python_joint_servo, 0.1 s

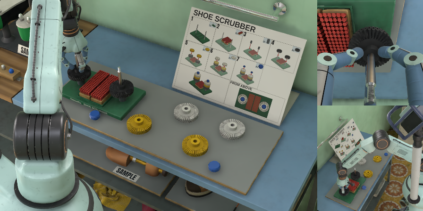R joints -45 44 85 -11 44 -19, 404 411 115, 5 0 -100, 32 95 2, 28, tips 0 -21 147, 21 11 146, -18 11 147. Torso joints 280. Base. Camera -464 -836 1274, 52 52 -68, 68 -73 -4
arm.servo_j([-0.785, 0.769, 1.481, -0.189, 0.766, -0.328])
arm.gripper.move(0.028)
arm.move_thumb(0.000, -0.021, 0.147)
arm.move_index(0.021, 0.011, 0.146)
arm.move_middle(-0.018, 0.011, 0.147)
torso.move(0.280)
base.move(0.000, 0.000, 0.000)

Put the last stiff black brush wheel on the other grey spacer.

arm.servo_j([-0.791, 0.712, 1.479, -0.179, 0.826, -0.337])
arm.gripper.move(0.051)
arm.move_thumb(0.000, -0.033, 0.147)
arm.move_index(0.030, 0.017, 0.146)
arm.move_middle(-0.029, 0.017, 0.147)
